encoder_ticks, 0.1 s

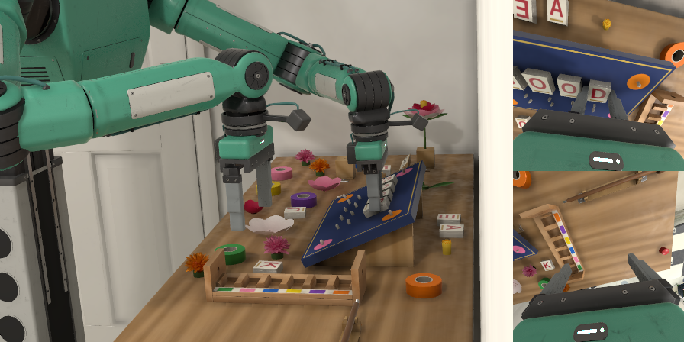R joints 57 56 -66 113 -108 94 -127, 516 -288 197, -1 -1 -100, 0 -100 1, 110. L joints 58 20 -71 82 57 -90 63, 626 68 105, 4 0 -100, 11 -99 0, 37. Torso joints 756. Base. Camera 972 -1443 578, -35 90 -25, 94 34 -8
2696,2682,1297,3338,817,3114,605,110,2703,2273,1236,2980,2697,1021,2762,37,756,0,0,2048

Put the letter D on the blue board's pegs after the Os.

2697,2682,1297,3337,817,3114,605,110,2701,2272,1235,2974,2695,1025,2759,27,756,0,0,2048
